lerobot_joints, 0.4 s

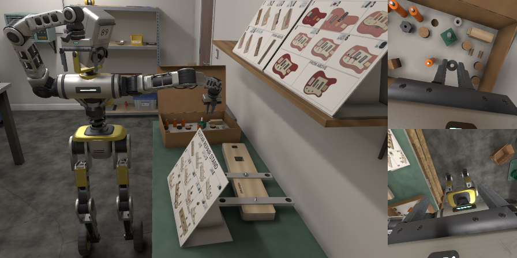R joints 157 6 -104 76 -25 103 -111, 279 22 512, 0 0 -100, 0 -100 0, 110. L joints 121 56 84 87 56 60 -128, -90 658 164, -31 -4 -95, -12 99 0, 24. Torso joints 475. Base. Camera 1474 323 783, -90 14 -42, 14 99 4
{"right_j1.pos": 156.6, "right_j2.pos": 6.2, "right_j3.pos": -103.7, "right_j4.pos": 76.4, "right_j5.pos": -24.8, "right_j6.pos": 102.5, "right_j7.pos": -110.6, "right_grip.pos": 100, "left_j1.pos": 121.0, "left_j2.pos": 56.0, "left_j3.pos": 83.7, "left_j4.pos": 87.4, "left_j5.pos": 56.3, "left_j6.pos": 59.6, "left_j7.pos": -127.9, "left_grip.pos": 21, "t1.pos": 475.2, "forward.pos": 0.0, "left.pos": 0.0, "turn_left.pos": 0.0}

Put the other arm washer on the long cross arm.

{"right_j1.pos": 156.6, "right_j2.pos": 6.2, "right_j3.pos": -103.6, "right_j4.pos": 76.4, "right_j5.pos": -24.8, "right_j6.pos": 102.5, "right_j7.pos": -110.6, "right_grip.pos": 100, "left_j1.pos": 119.6, "left_j2.pos": 53.9, "left_j3.pos": 84.9, "left_j4.pos": 85.0, "left_j5.pos": 54.6, "left_j6.pos": 62.3, "left_j7.pos": -123.0, "left_grip.pos": 20, "t1.pos": 475.2, "forward.pos": 0.2, "left.pos": 0.0, "turn_left.pos": 0.0}
